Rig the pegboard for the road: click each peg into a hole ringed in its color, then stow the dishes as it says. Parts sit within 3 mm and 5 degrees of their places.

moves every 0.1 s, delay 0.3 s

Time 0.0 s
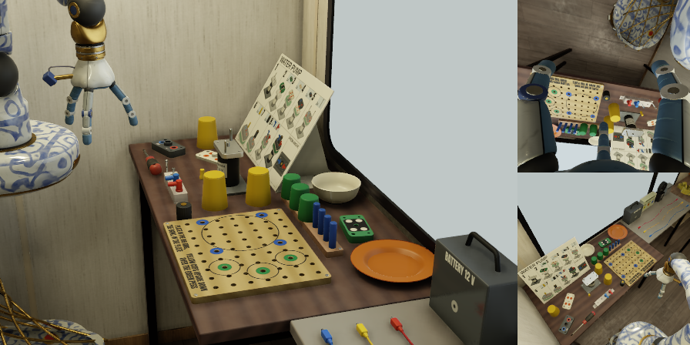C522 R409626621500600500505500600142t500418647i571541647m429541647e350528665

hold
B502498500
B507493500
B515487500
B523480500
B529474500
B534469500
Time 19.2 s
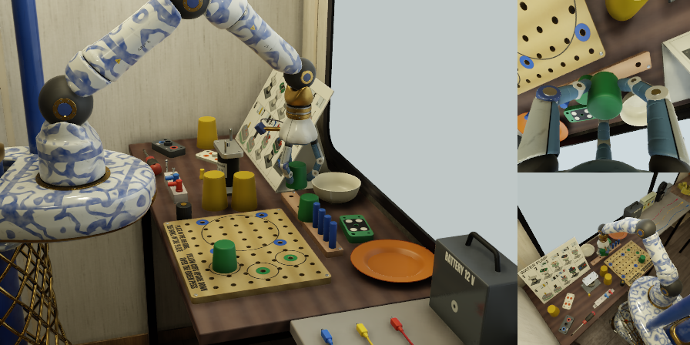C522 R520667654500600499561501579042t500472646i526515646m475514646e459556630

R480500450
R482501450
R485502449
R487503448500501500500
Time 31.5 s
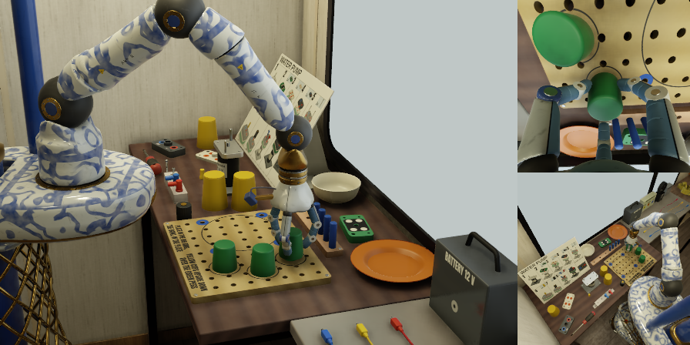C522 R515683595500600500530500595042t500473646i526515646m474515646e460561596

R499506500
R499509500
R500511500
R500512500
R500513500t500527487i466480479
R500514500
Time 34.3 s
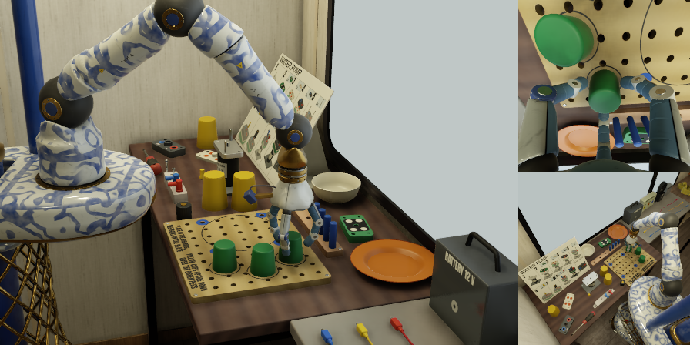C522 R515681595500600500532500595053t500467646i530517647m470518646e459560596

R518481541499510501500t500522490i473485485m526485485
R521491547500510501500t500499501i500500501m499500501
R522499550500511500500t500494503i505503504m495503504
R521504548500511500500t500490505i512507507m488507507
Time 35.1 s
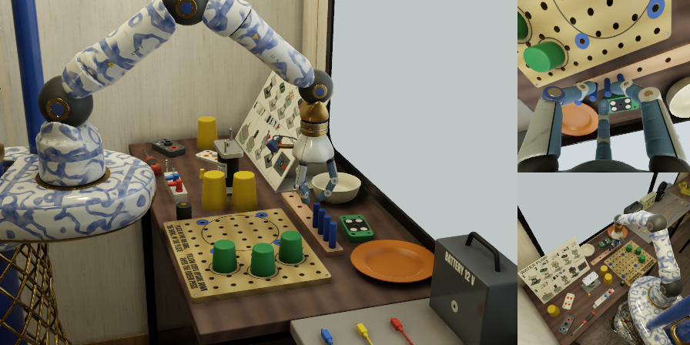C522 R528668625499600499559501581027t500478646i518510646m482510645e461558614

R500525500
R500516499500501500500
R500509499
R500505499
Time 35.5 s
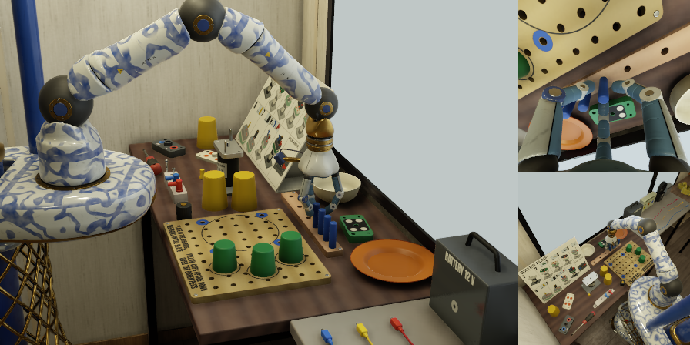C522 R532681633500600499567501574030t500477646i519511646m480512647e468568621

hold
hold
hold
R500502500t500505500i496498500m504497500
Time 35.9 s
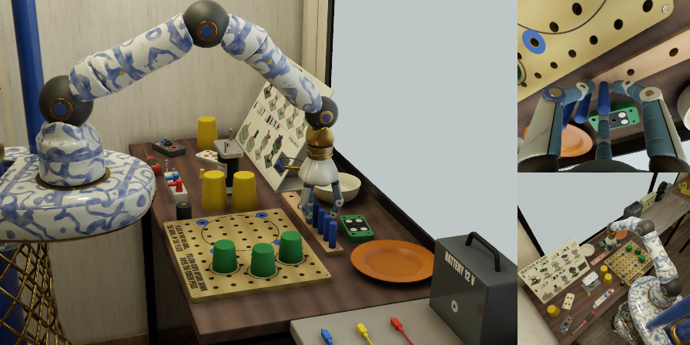C522 R532685632499600499568501574030t500477646i519511646m480512647e470571621

R500504500
Rt500505500i496498500m505497500
Rt500505500i496498500m505497500
Rt500504500i496498500m505498500
Rt500505500i496497500m505497500
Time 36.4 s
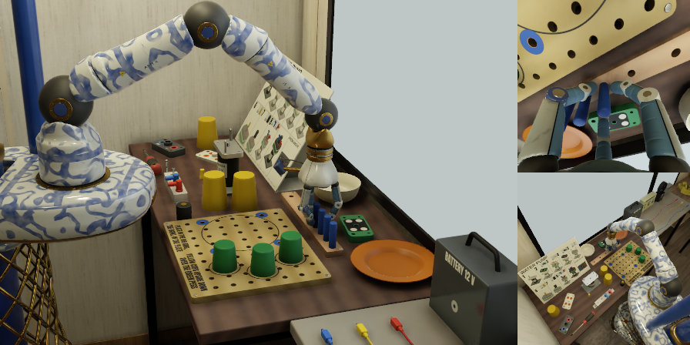C522 R532686632499600499568501574023t500481646i516510646m483509647e470571621

R500499500t500505500i496497500m505497500
R500497500t500505498i494496497m507496496
R500493500t500515491i480489487m520489486
R498487500t500524484i470482475m530483474
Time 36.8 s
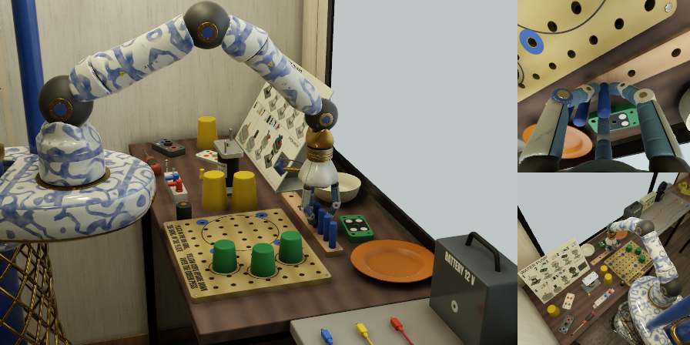C522 R532686632499600499568501574014t500485647i513508647m487507647e470571621

R493479500500501500500t500526482i468481472m532482472
R485474501500502500500t500525483
R470476502500503500500
R457482504500503500500
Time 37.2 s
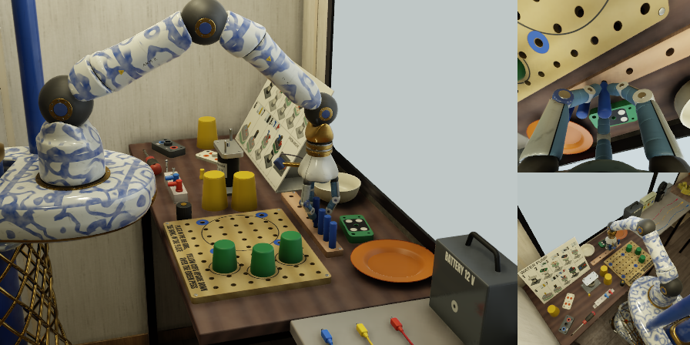C522 R531682632499600499568501574010t500488646i512507646m489506646e469569621

R451488504500503500500
R449493504500503501500
R448497504500503501500
R448499504500504501500
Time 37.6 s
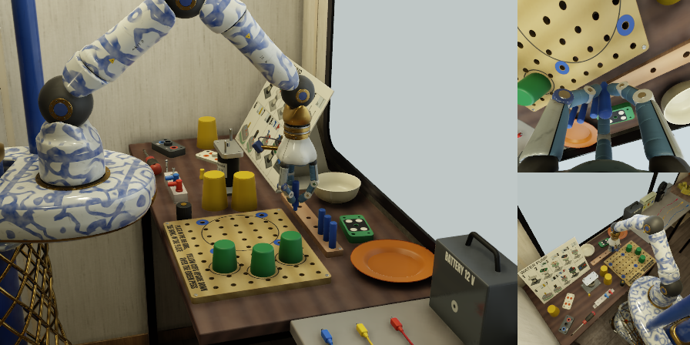C522 R519673634500600499570500571010t500488645i512507646m489506646e460556621

R447500504500504501500
R448502504500503501500
R448504504500503501500
R451507504500503501500
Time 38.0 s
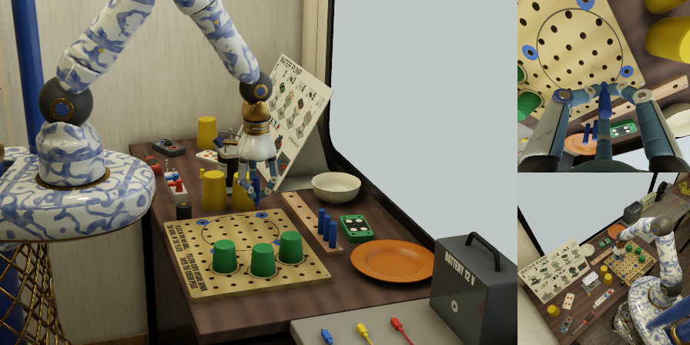C522 R494671636501600499574500567010t500488645i512507646m489506646e447544623

R458511503500503501500
R467515502500503501500
R481516502
R493514501500501501500
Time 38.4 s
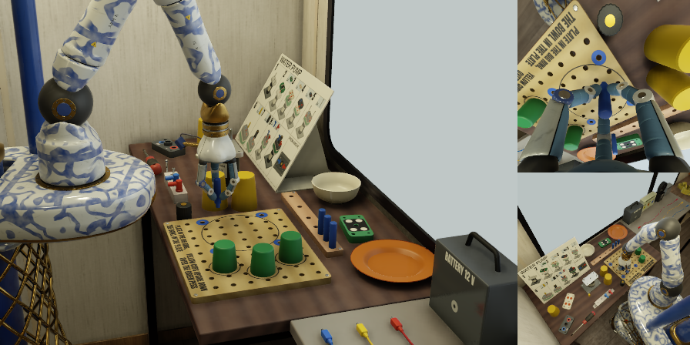C522 R472674638501600499578500563010t500488645i512507646m489506646e437538625

R499510500
R500506500
R500503500
hold
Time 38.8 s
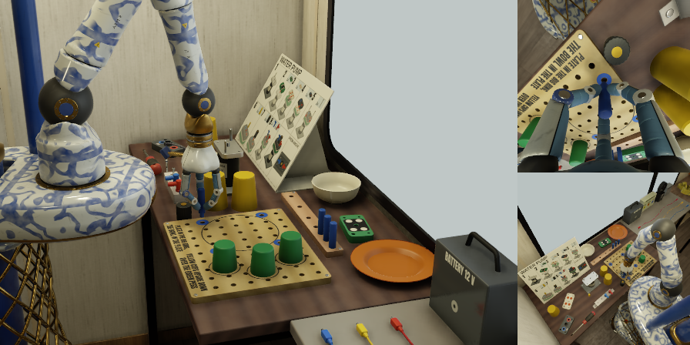C522 R464680638500600499579500561010t500488645i512507646m489506646e439540629

hold
hold
R501501500
R501503500
R501504500
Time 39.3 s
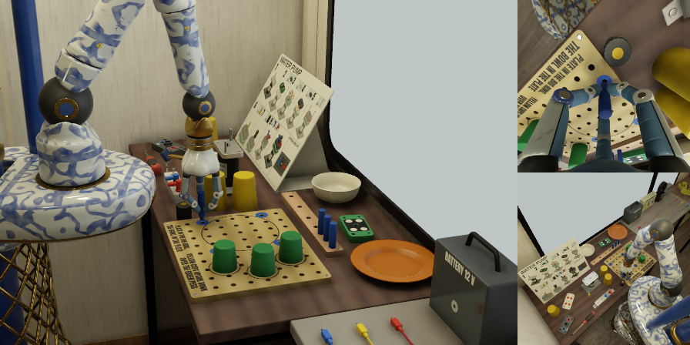C522 R464681638500600499579501561010t500488645i512507646m489506646e441541630

R500504500
R500503500
R500504500t500524484i468482472
R500504500
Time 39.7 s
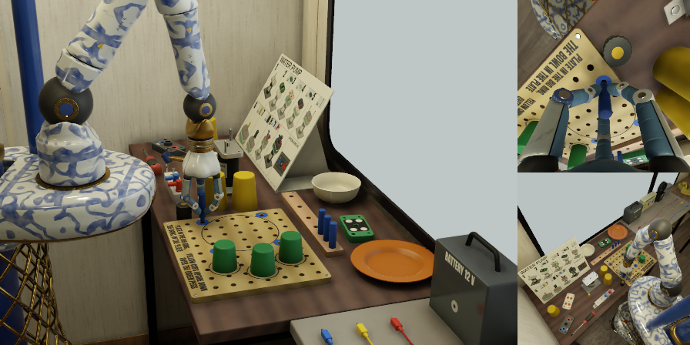C522 R465683638500600499579501561010t500488645i512507646m489506646e443542630

R500503500
hold
hold
R499505500
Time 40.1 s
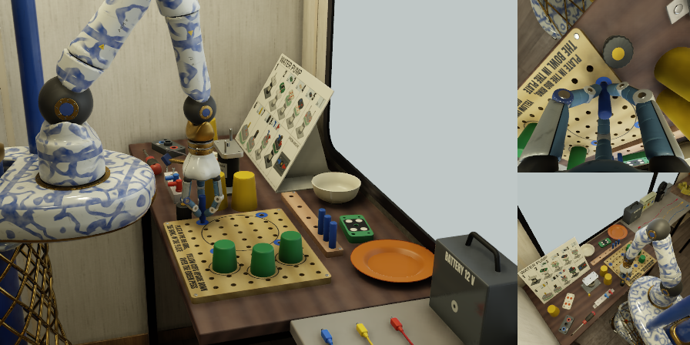C522 R465684638500600499579501561010t500488645i511507646m489506646e444543631

R499508500
R499509500
R499510500
R500511500i470482474
R500511500
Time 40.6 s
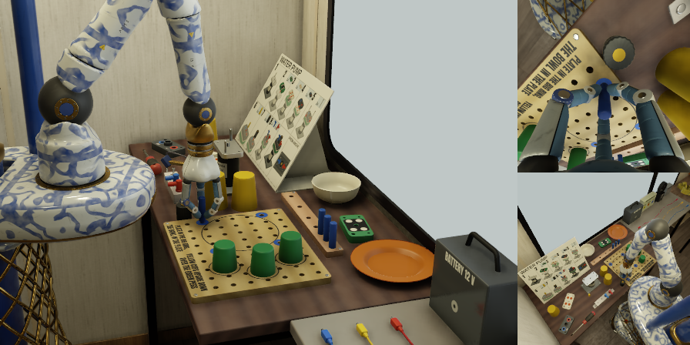C522 R465685638500600499579500561009t500488645i511507645m489506646e445544632

R499509500
R500508500
R500505500
R500501500
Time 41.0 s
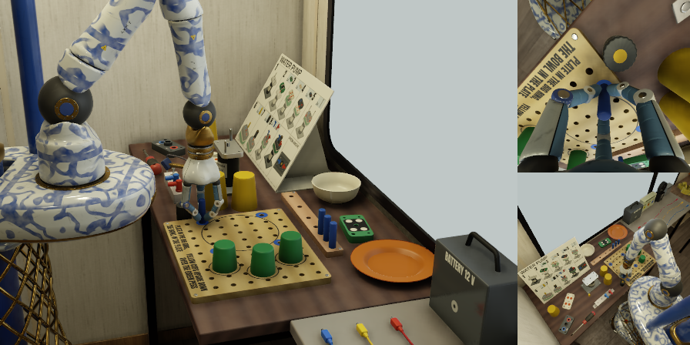C522 R465687638500600499579500561009t500488645i511507645m489506645e446545632

R499499500
R499498500
R500497500
hold
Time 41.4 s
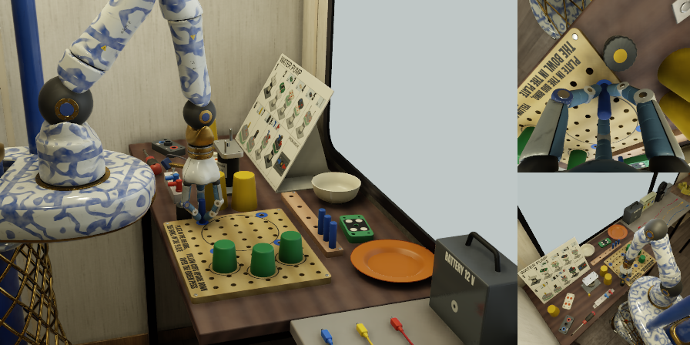C522 R465687638500600499579500561010t500488645i511507645m489506645e446545632

hold
R499499500t500513493i483490489m518490489
R499501500t500501500i499500500m501500500
Rt500499500i501500500m499500500
Rt500498500i501500500m499500500
R500500500t500498499i501500499m499500499
R500498500t500498500i502501500m499501500
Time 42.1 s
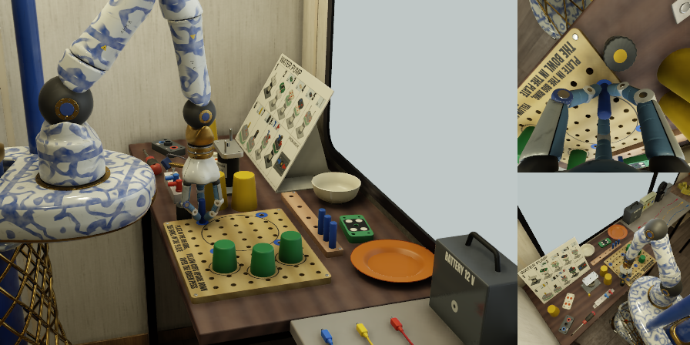C522 R464686638500600499579500561011t500487645i512508645m488507646e446545632

R500494500t500494501i506503501m494504500
R500487500t500494501i506503501m494504500
R500477500500499500500t500495501i504502501
R502469500t500497500
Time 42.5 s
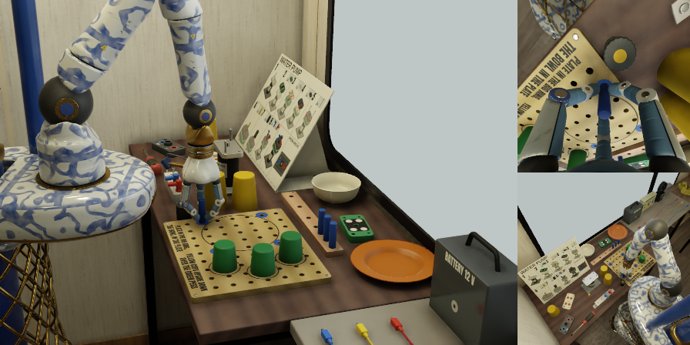C522 R464686638500600499579501561016t500484645i514509645m486508646e446544632

R511465498500498500500t500498500
R523465496500497500500
R536474493500497501500
R546486491500497501500
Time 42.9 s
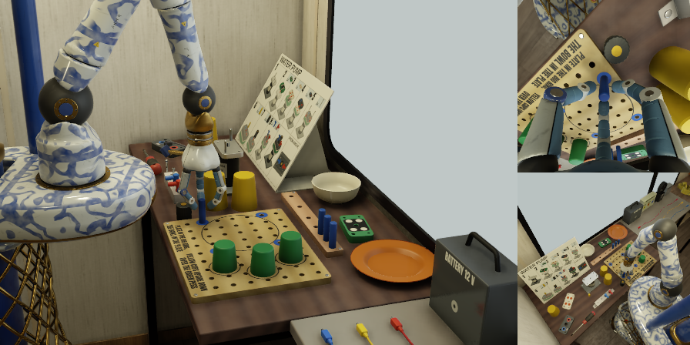C522 R465679638500600499579500562028t500479646i519511646m481511646e437538628

R551494490500497500500
R551496490e524514497
R550498490500498499500e526516498
R551500490500497499500
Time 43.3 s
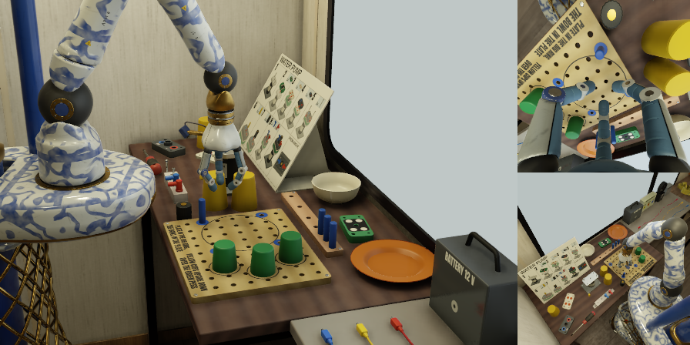C522 R479665635499600499576501565030t500477646i519512647m480512646e434536622

R552501490500497499500
R551502490500497499500
R551505490500497499500
R549509490500497499500
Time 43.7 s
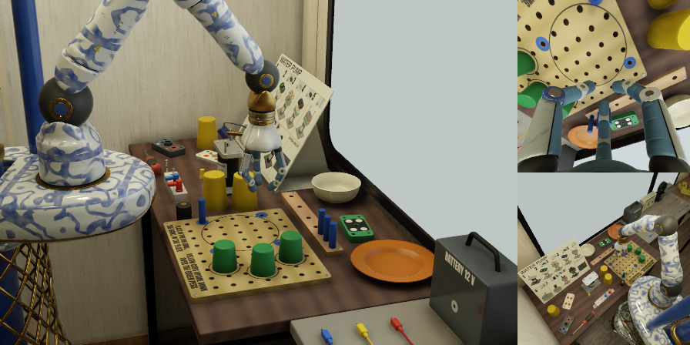C522 R499664631499600499573501568030t500477646i519512647m480512646e446543620

R543518492500497499500
R534528494500498499500
R520533496500498499500
R506533498
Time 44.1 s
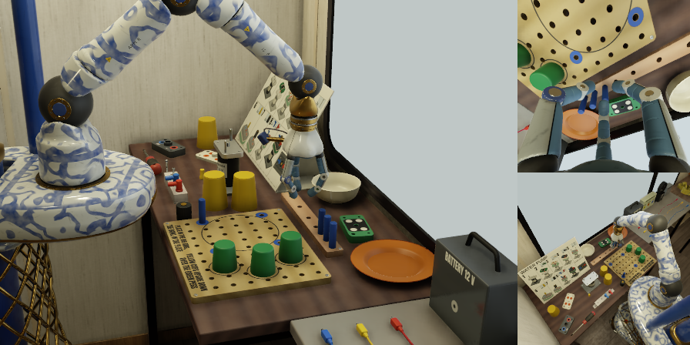C522 R524666626499600500570501571030t500477646i519512647m480512646e459556618

R500526500
R499517501
R499510500
R499505500
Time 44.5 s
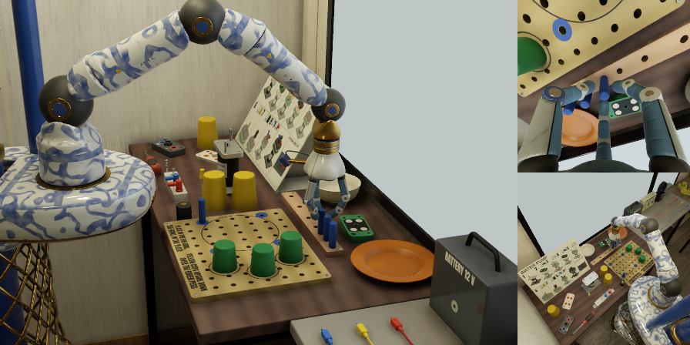C522 R534679624499600500568501573030t500477646i519512647m480512646e469569617

hold
hold
hold
R501502500t500504500i496497500m503498500
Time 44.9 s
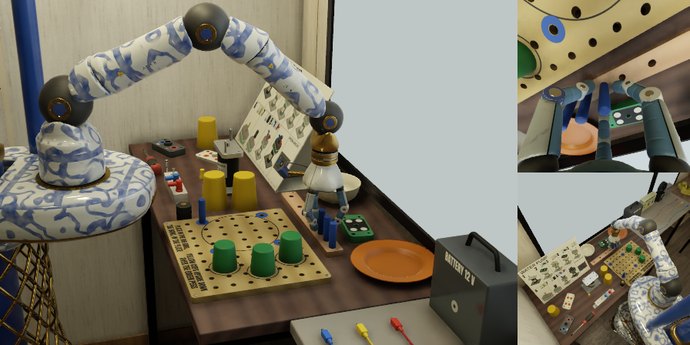C522 R534685624499600500568501574030t500477646i519512647m480512646e470572617

R502503500
R501502500t500504501i496497500
Rt500504501i495497500m503498501
Rt500505500m503498501
Rt500506500i495497500m504498501
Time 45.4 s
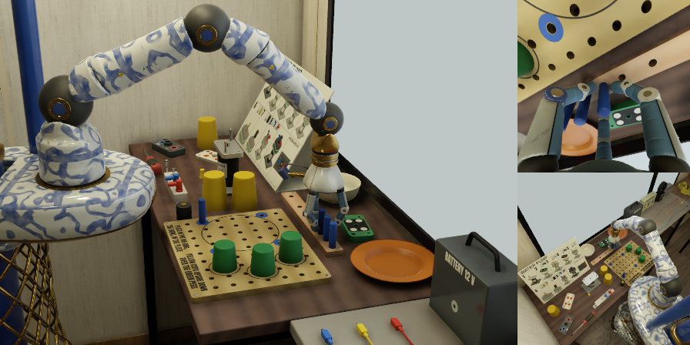C522 R534686624499600499568501573025t500480646i517510647m482511646e471572617

R500499500t500506500i495497500m505497500
R500497500t500500499i499500500m505497500
R500493500t500506497i493496496m507496496
R499487500t500517491i479488486m520488487
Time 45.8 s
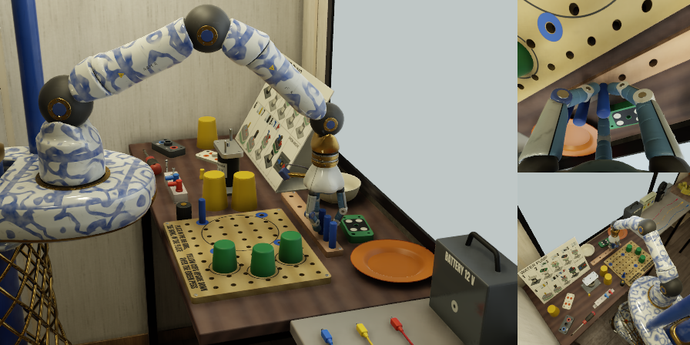C522 R534686624499600499568501573015t500485647i513507647m485509647e471572617

R495478499t500523488i473484480m525485481
R489472499t500521488i474485481
R475473498i475485481
R461480497t500521487i474484479m526485480
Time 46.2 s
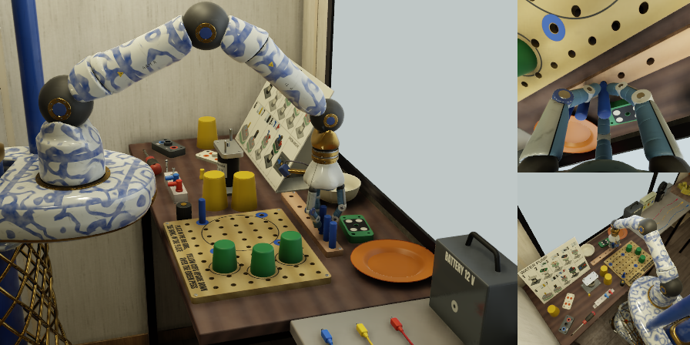C522 R534682624500600500568501573011t500487647i511507647m488507647e470570617

R453489495
R450496493t500524485i471482476m529483477
R451499490t500526483i468481473m531481473
R452501486t500527482i467480471m533481472
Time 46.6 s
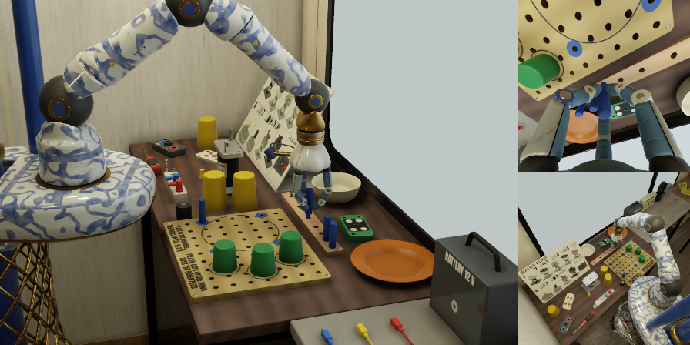C522 R523672623500600500568500573010t500488646i511506646m488507647e461557616

R453502481
R454503478
R456505475
R459507474
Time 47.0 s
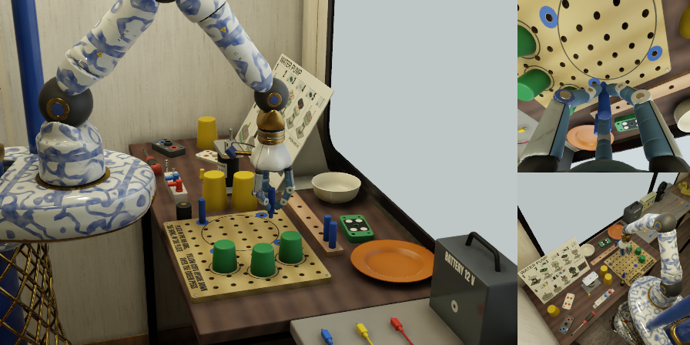C522 R502671619500600500568500574010t500488646i510506646m488507647e449546614

R466511477t500522487i472483478m527483479
R474514481500500500500t500519489i475485482m524485482
R484515488
R493513495
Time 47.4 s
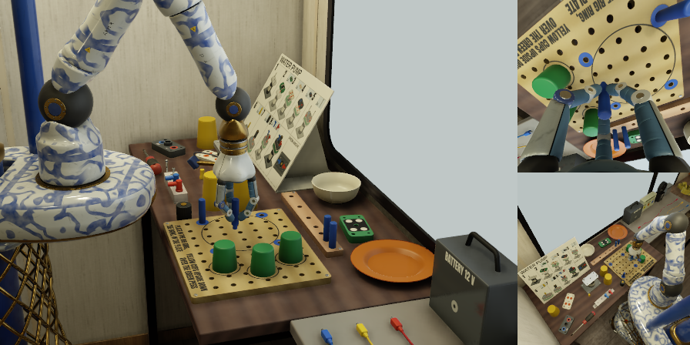C522 R484673610500600500568500574010t500488646i510506646m488508647e441540609

R498510499
R500506500
R500503500
hold
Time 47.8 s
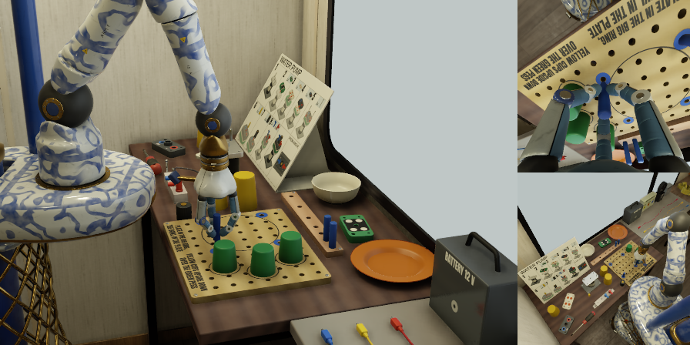C522 R474680603500600500568500574010t500488646i511506647m488507647e442542605

hold
hold
R501501500
R501502500
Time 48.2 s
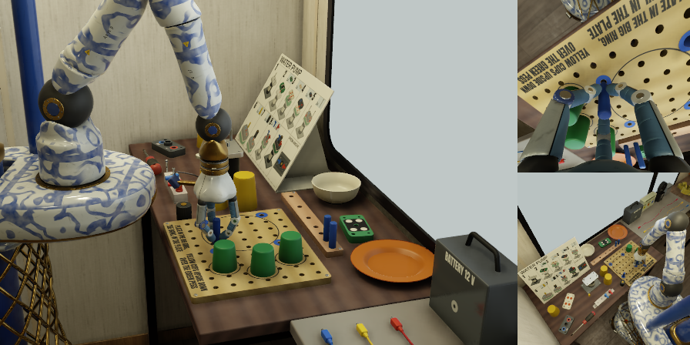C522 R474681603500600500568500574010t500488646i511506647m488507647e444543605

R500503500
R500503500
R500504500
R500504500
R500504500
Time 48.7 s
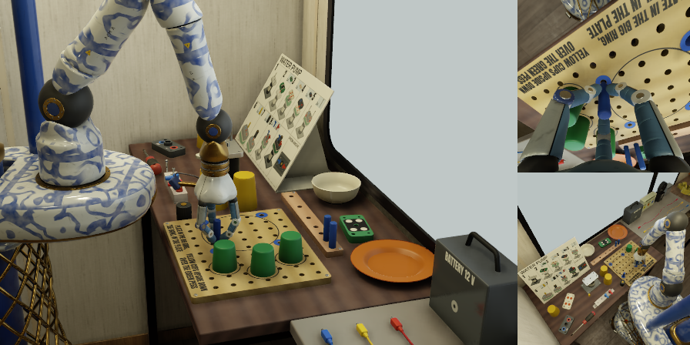C522 R474682603500600500568500574010t500488646i511506647m488507647e445544605

R500504500t500520488i474484480m526484480
Rt500523486i471482476m529483477
Rt500525484i468481473m532481474
Rt500527483i467480471m533481472
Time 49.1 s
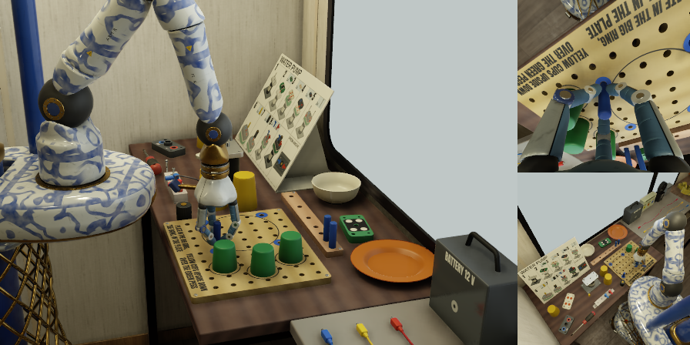C522 R474684603500600500568500574010t500488646i511506646m488507647e446545605

hold
Rt500526483
R499505500
R498508500
R499509500
R499510500
R499511500
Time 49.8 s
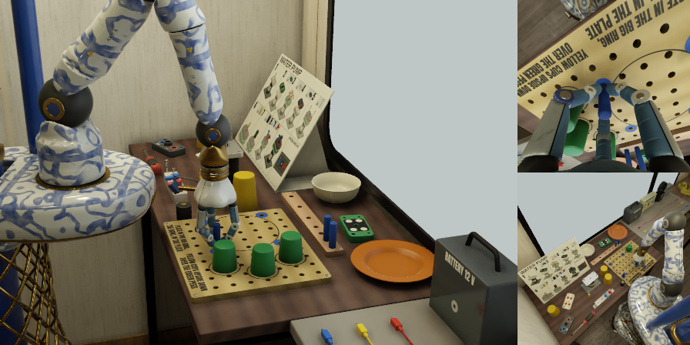C522 R474685603500600500568500574009t500488646i510506646m488508646e447545605

R500511500
R499509500
hold
R499505500
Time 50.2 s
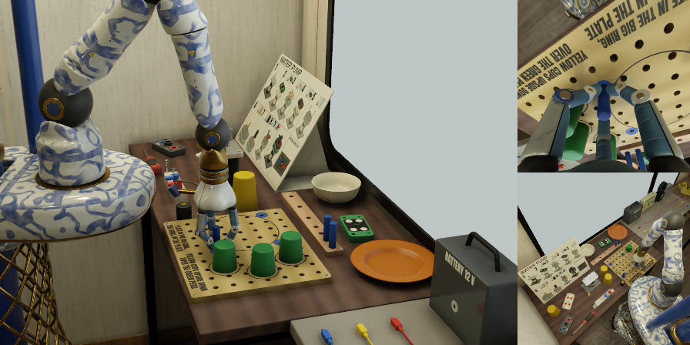C522 R474686603500600500568500574009t500488646i510506646m489507646e449546605

R499501500
R499499500
R499498500t500527482
Rt500525484i469482475m530482475
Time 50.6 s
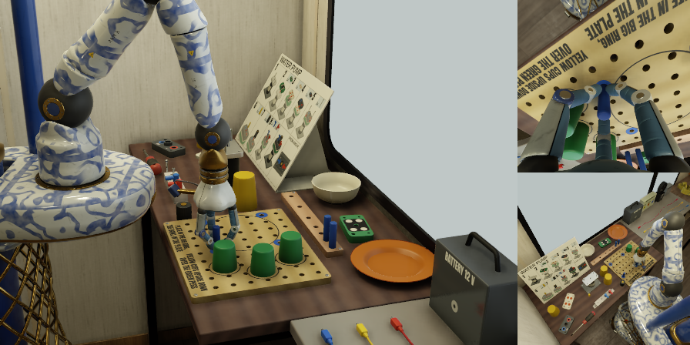C522 R474686603501600500568500574009t500488646i510506646m489508646e449546605

Rt500526483i468482473m531481474
Rt500527482i467481471m532480472
hold
Rt500521488i474485480m526484481
Rt500507497i490494495m510494495
R500500500t500499500i501500500m499500500
Ri501501500m499501500
Rt500499499i501501499m499501499
R500499500t500498499i501501499m499501499
R500497500t500495500i505503500m496502500
R500493500t500492500i508504500m493503500
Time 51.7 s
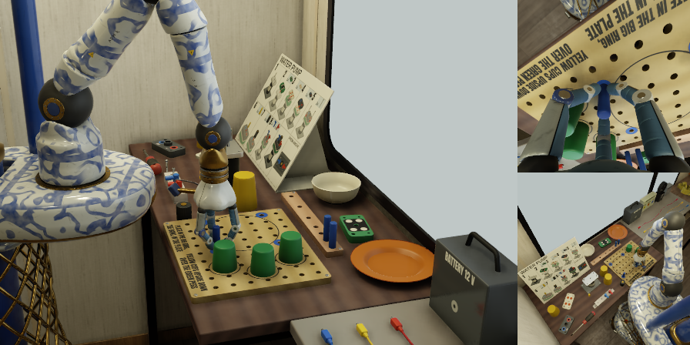C522 R474686603500600500568500574014t500486647i512507647m486509647e448546605

R499487500i506503500m495502500
R500478500t500496500
R502470501
R510465502
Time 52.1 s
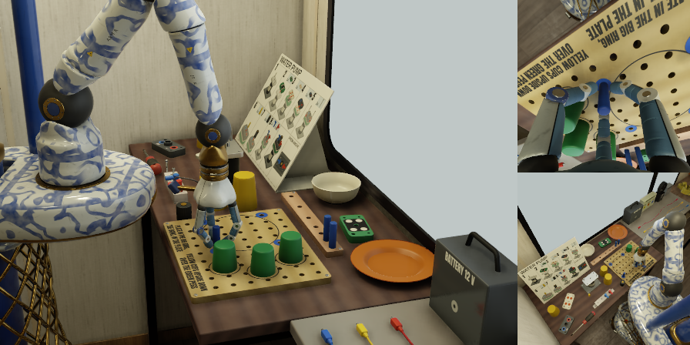C522 R474684603500600500568500574026t500479646i518511646m481511646e447545605

R520466504
R532476507
R541487509
R545494510
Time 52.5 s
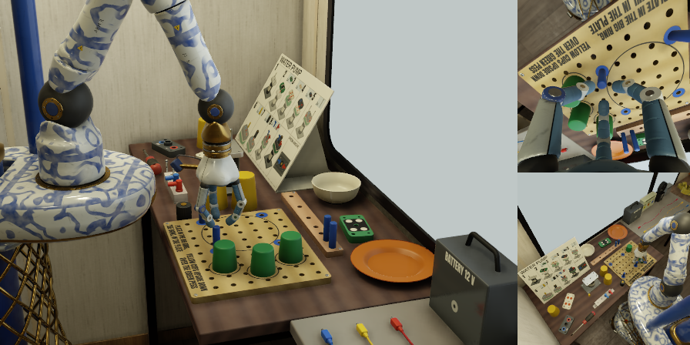C522 R476672603500600500568500574030t500477646i520511646m480512646e436538606

R546496510
R547498510
R546500509
R546501509
